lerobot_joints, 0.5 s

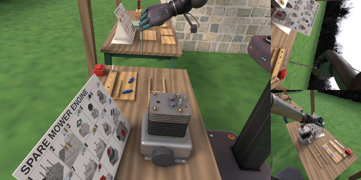R joints 28 34 43 108 42 -28 -121, 659 17 394, 60 -55 -58, 68 73 1, 0, tips 15 38 124, 17 55 125, 6 44 69, -10 41 61, -22 40 55. Torso joints 785. Base. Camera 649 786 628, 4 -81 -59, -100 -6 3
{"j1.pos": 28.0, "j2.pos": 33.5, "j3.pos": 43.0, "j4.pos": 108.3, "j5.pos": 42.1, "j6.pos": -28.1, "j7.pos": -121.3, "grip.pos": 0, "thumb_x.pos": 15.0, "thumb_y.pos": 38.3, "thumb_z.pos": 124.2, "index_x.pos": 16.6, "index_y.pos": 55.5, "index_z.pos": 125.3, "middle_x.pos": 6.5, "middle_y.pos": 43.9, "middle_z.pos": 68.6, "ring_x.pos": -10.0, "ring_y.pos": 41.0, "ring_z.pos": 60.8, "little_x.pos": -21.8, "little_y.pos": 40.4, "little_z.pos": 54.8, "t1.pos": 784.6, "forward.pos": 0.0, "left.pos": 0.0, "turn_left.pos": 0.0}

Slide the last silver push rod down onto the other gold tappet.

{"j1.pos": 23.9, "j2.pos": 26.9, "j3.pos": 52.1, "j4.pos": 121.6, "j5.pos": 41.0, "j6.pos": -34.0, "j7.pos": -115.1, "grip.pos": 0, "thumb_x.pos": 15.2, "thumb_y.pos": 41.8, "thumb_z.pos": 123.3, "index_x.pos": 16.2, "index_y.pos": 52.5, "index_z.pos": 124.2, "middle_x.pos": 6.5, "middle_y.pos": 43.9, "middle_z.pos": 68.4, "ring_x.pos": -10.0, "ring_y.pos": 41.0, "ring_z.pos": 60.8, "little_x.pos": -21.5, "little_y.pos": 40.4, "little_z.pos": 54.7, "t1.pos": 784.3, "forward.pos": 0.2, "left.pos": 0.0, "turn_left.pos": 0.0}
